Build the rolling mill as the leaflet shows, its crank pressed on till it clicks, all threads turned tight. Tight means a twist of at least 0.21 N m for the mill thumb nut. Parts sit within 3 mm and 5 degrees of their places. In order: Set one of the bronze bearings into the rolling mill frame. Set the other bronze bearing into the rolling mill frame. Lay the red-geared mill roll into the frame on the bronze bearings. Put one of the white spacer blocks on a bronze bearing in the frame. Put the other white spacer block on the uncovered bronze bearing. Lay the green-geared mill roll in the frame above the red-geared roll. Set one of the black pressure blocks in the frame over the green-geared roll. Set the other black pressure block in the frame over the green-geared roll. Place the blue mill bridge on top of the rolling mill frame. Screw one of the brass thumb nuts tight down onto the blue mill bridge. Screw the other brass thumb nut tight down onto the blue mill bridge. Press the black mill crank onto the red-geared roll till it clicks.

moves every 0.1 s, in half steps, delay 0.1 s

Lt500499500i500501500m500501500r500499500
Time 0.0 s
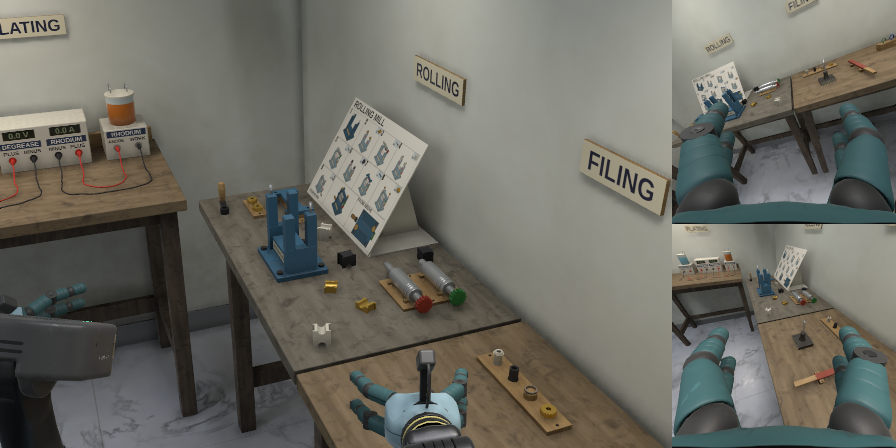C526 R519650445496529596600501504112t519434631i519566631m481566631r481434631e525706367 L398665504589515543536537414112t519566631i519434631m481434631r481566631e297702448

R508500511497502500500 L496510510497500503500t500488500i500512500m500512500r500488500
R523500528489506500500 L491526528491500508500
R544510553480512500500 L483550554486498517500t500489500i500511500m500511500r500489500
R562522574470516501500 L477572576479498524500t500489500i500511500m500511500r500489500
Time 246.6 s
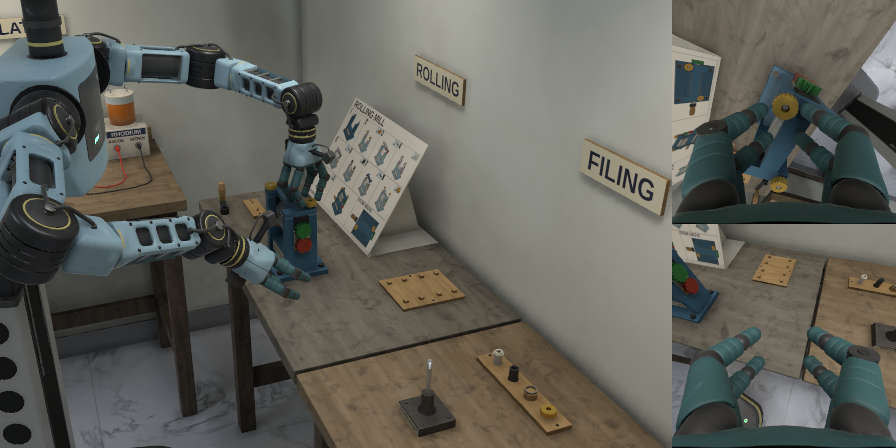C526 R475674558561564546560500420047t519469631i519532631m481531631r481469631e397612476 L479672644500600500448500415031t519524631i519476631m481479631r481521631e421611695

L492498475500336500500
L499498473500336500500r500501500
L504500476500336500500
L510498476499336499500
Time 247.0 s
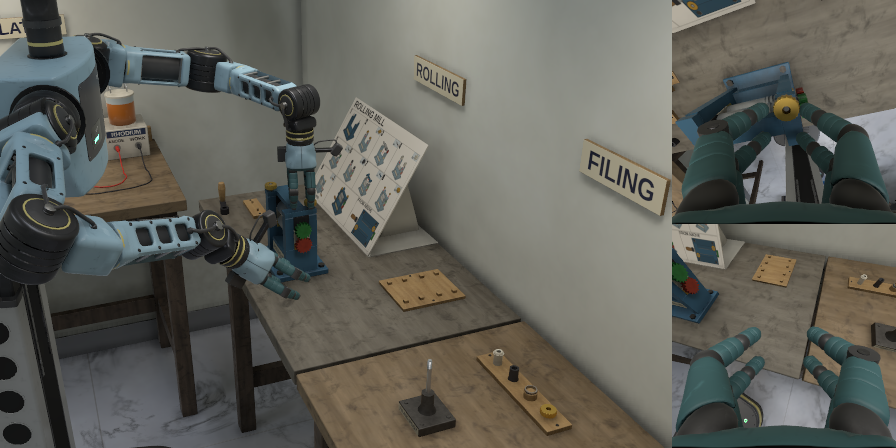C526 R475674558561564546560500420047t519469631i519532631m481531631r481469631e397612476 L479671640500600500532500405031t519524631i519477631m481477631r481523631e422613692

L514500480499336499500
L518500485499336499500
L523498489500336500500
L523498494500336500500
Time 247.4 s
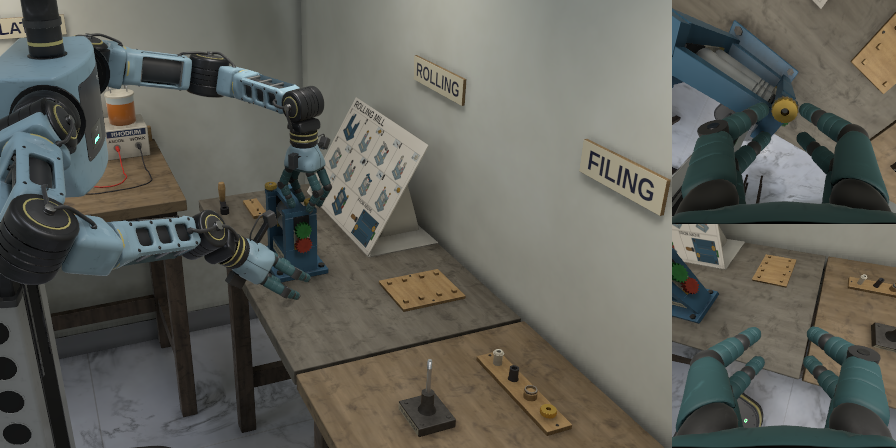C526 R475674558561564546560500420047t519469631i519532631m481531631r481469631e397612476 L481672637500600500593500464031t519523631i519477631m481477631r481523631e424615688

L524498499500336500500
L524500507500336500500
L521500513500336500500
L518500518500336500500
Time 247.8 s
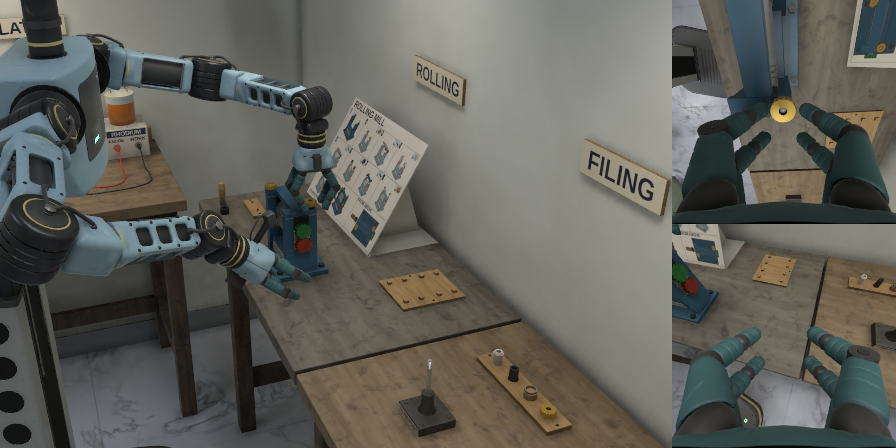C526 R475674558561564546560500420047t519469631i519532631m481531631r481469631e397612476 L486672637500600500587500549031t519523631i519477631m481477631r481523631e425616685

L515498521500336500500
L511498526500336500500
L506500528500336500500
L498500530500336500500
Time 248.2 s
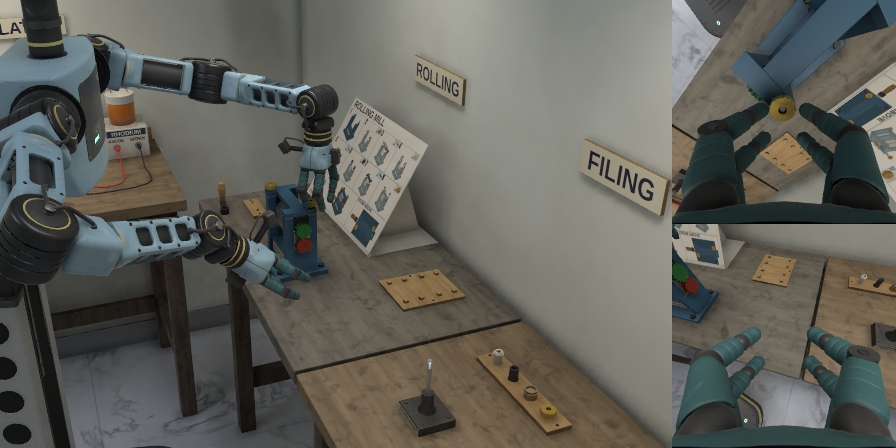C526 R475674558561564546560500420047t519469631i519532631m481531631r481469631e397612476 L488671641500600500518500598031t519523631i519477631m481477631r481523631e425618684

L491500528500344500500
L490498518500386500500
L491500511500432500500
hold
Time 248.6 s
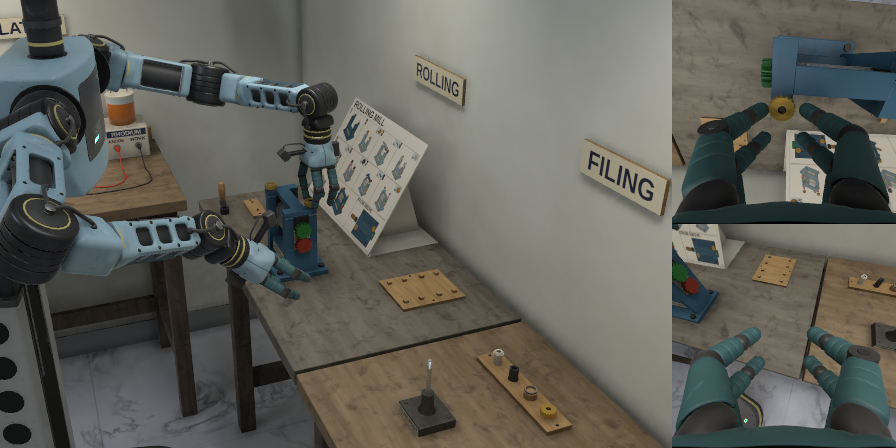C526 R475674558561564546560500420047t519469631i519532631m481531631r481469631e397612476 L487672644500600500451500587031t519523631i519476631m481477631r481523631e423620686

L497498503
hold
hold
L496500501t500494500i500506500m500506500r500496500
L494502500501502499500t500490500
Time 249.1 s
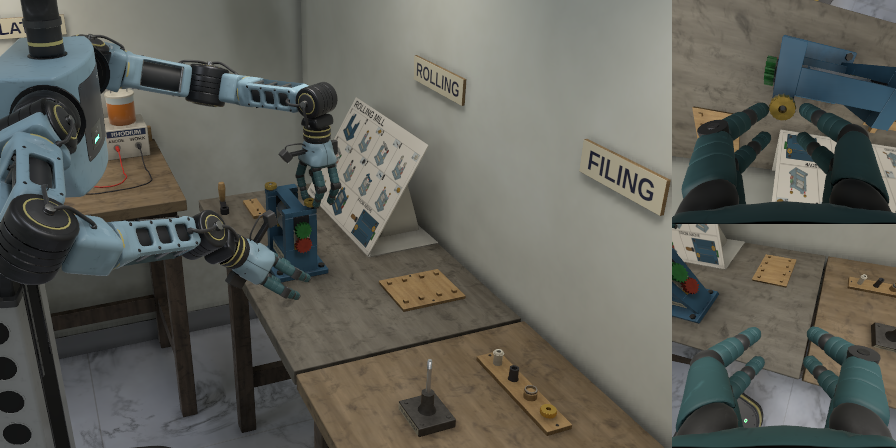C526 R475674558561564546560500420047t519469631i519532631m481531631r481469631e397612476 L487671644500600500447500585031t519523631i519477631m481477631r481523631e423620687

Lt500495500r500496500
L496500499501510499500t500501500i500500499m500506500r500496500
L501500493500548500500t500501500r500496500
L504500484500596500500r500496500
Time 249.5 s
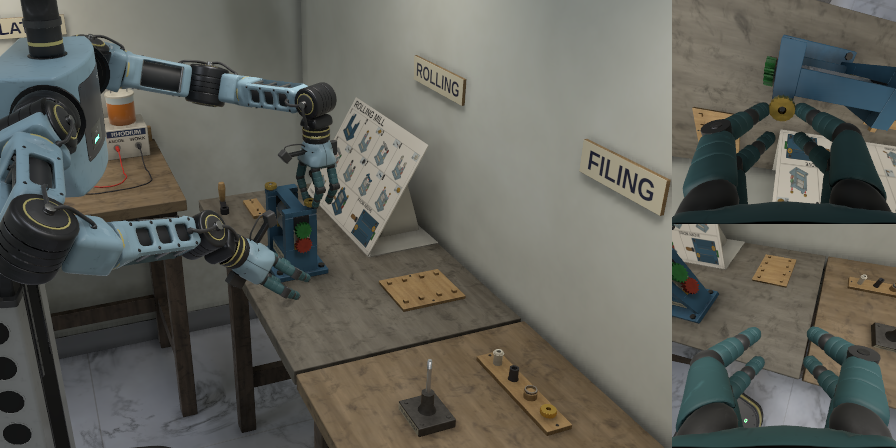C526 R475674558561564546560500420047t519469631i519532631m481531631r481469631e397612476 L487672644500600500450500587025t519519631i519478632m481484631r481518631e423620687

L504500479500634500500t500496499i500507498m500505498r500496499
L500498477499652499500t500488496i500519494m500516493r500485494
L493500476500660500500t500480491i500529487m500526485r500475487
L487498476500662500500t500478490i500532485m500526485r500474486
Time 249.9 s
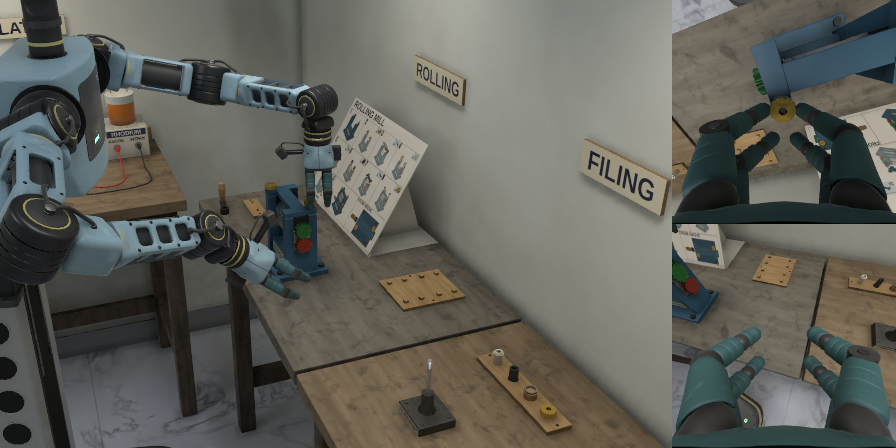C526 R475674558561564546560500420047t519469631i519532631m481531631r481469631e397612476 L488672641500600500515500599022t519518631i519480631m481493628r481509628e425618685

L482498479500664500500t500478490i500532484
L476498482500664500500
L472498486500664500500
L469498491500664500500
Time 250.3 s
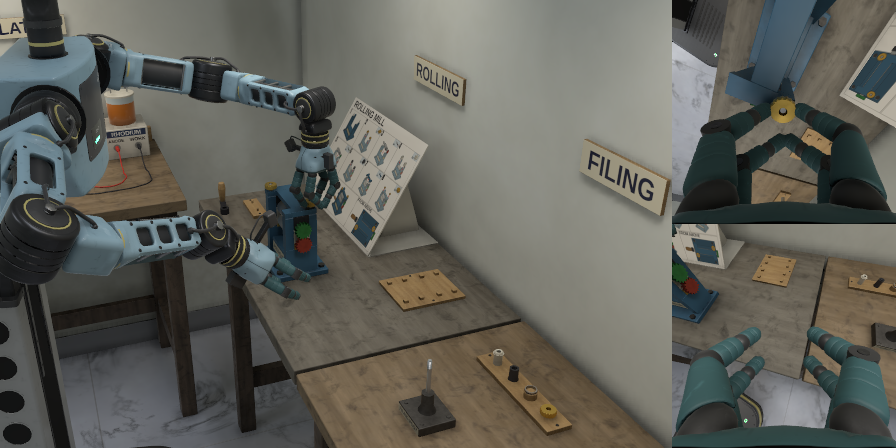C526 R475674558561564546560500420047t519469631i519532631m481531631r481469631e397612476 L486672637500600500585500552021t519517631i519480631m481496627r481507627e425616685

L467498498500664500500
L466498506500664500500
L469498511500664500500
L469498517500662500500
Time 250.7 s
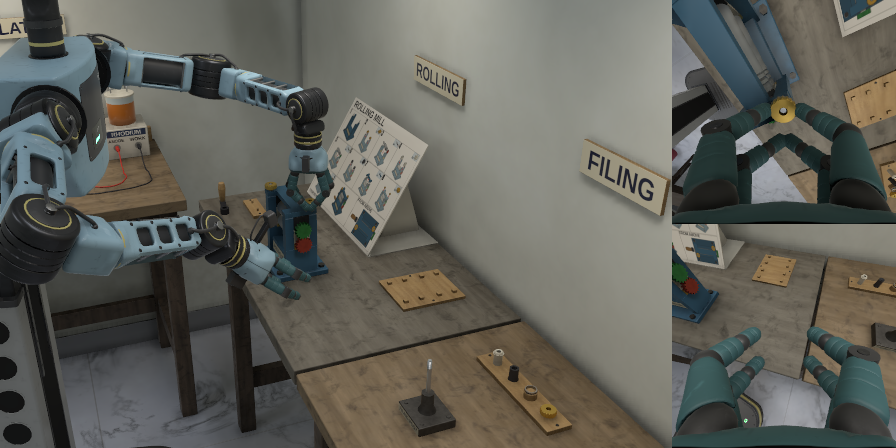C526 R475674558561564546560500420047t519469631i519532631m481531631r481469631e397612476 L482672637501600500594499467020t519517631i519481631m481496627r481507627e424615689

L474498523500662500500
L479498527500662500500
L484498530500664500500
L490498532501664499500
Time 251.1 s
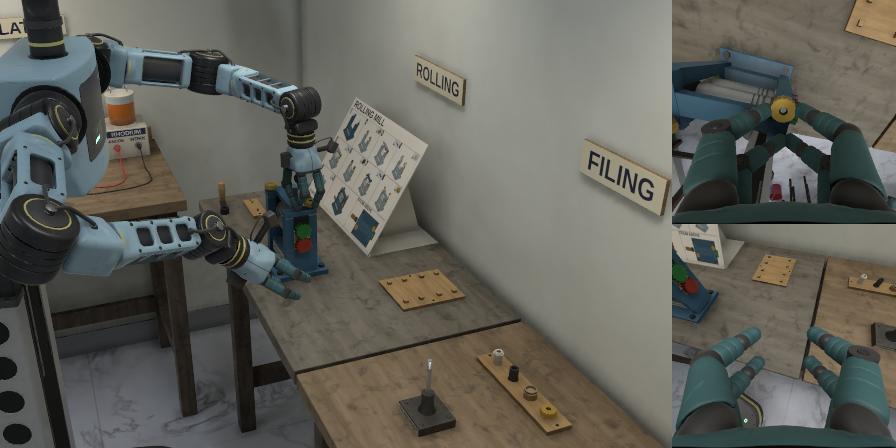C526 R475674558561564546560500420047t519469631i519532631m481531631r481469631e397612476 L479672639500600500536500407020t519517631i519481631m481496627r481507627e422613693

L497498531501664499500
L503498531501662499500
L510498530500662500500
L514498526501662501500
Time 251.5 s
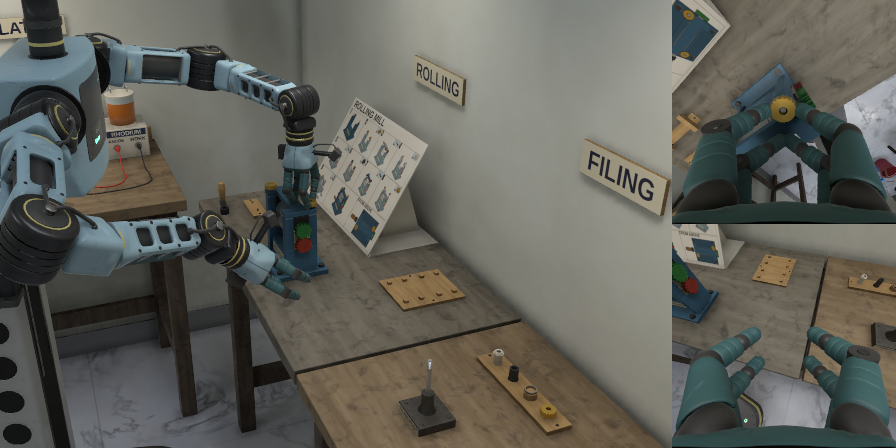C526 R475674558561564546560500420047t519469631i519532631m481531631r481469631e397612476 L479672643501600500451500413020t519517631i519481631m481496627r481507627e421611695

L518498521500664500500
L523498517501664499500
L524498510501664499500
L523498503501656499500
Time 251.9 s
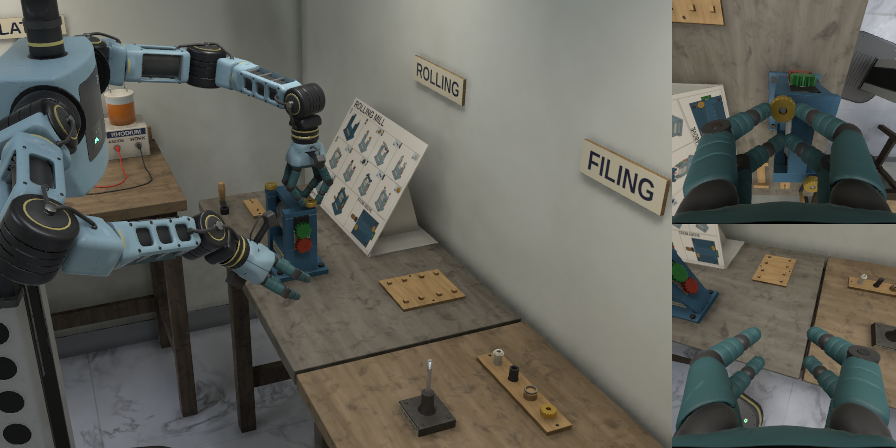C526 R475674558561564546560500420047t519469631i519532631m481531631r481469631e397612476 L482672646500600500402500482020t519517631i519481631m481496627r481507627e422610694

L517498500500614500500
L508498500500568500500
hold
hold
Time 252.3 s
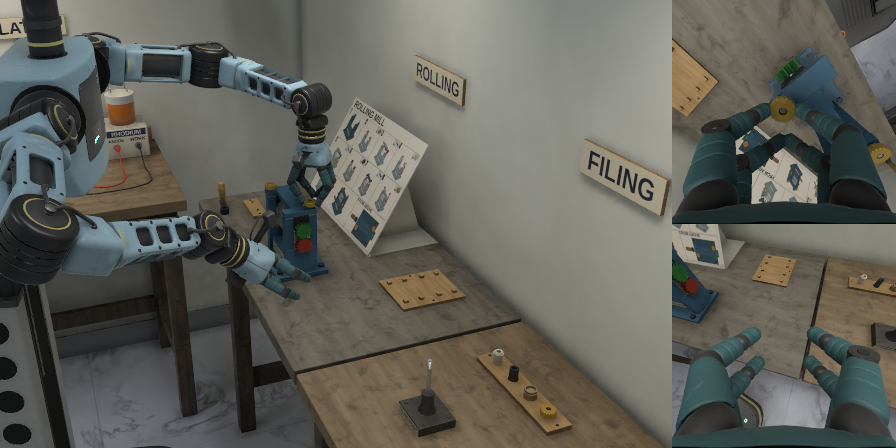C526 R475674558561564546560500420047t519469631i519532631m481531631r481469631e397612476 L485672646500600500408500540021t519517631i519480631m481496627r481507627e423609692

hold
hold
Lt500484494i501525490m500515492r500485492
L496496504500490500500t500494498i500509497m500505497r500495497
L490496507500450500500t500501500i500499500m500499500r500501500
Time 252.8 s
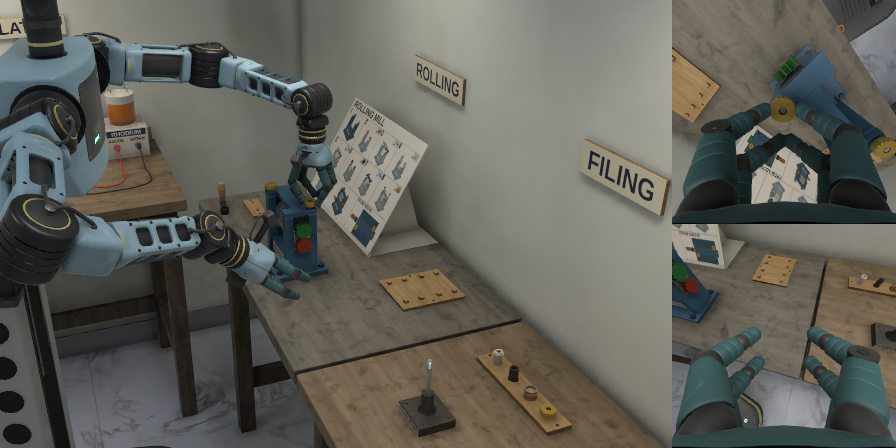C526 R475674558561564546560500420047t519469631i519532631m481531631r481469631e397612476 L485672646500600500409500542021t519517631i519480631m481496627r481507627e423609692

L483496508500404500500t500503500i500497500m500497500r500503500
L476498507500366500500t500505500i500496500m500495500r500505500
L472498503500348500500
L472498494500340500500i500499500
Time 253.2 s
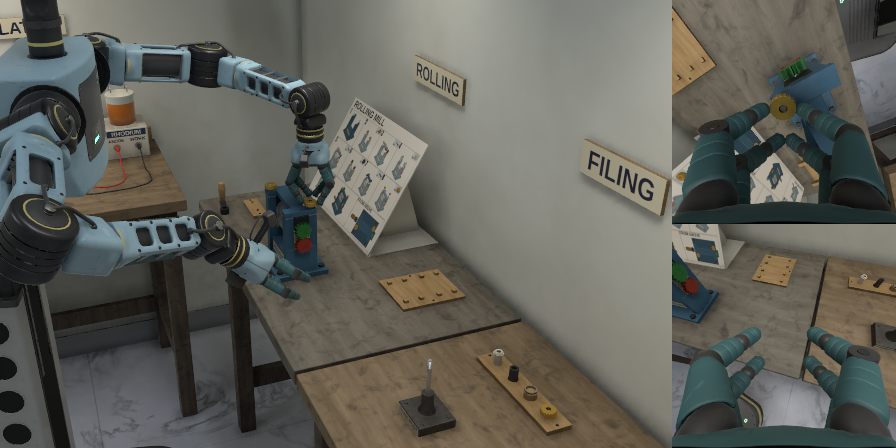C526 R475674558561564546560500420047t519469631i519532631m481531631r481469631e397612476 L483672647500600500400500495029t519521631i519477631m481493627r481511628e422610694

L473498487500338500500t499500500i500501500m500491502r500507502
L476500482500336500500m500489503r500508503
L482500479499336499500m500489503r500508503
L487500476499336499500t500501500m500492502r500506502
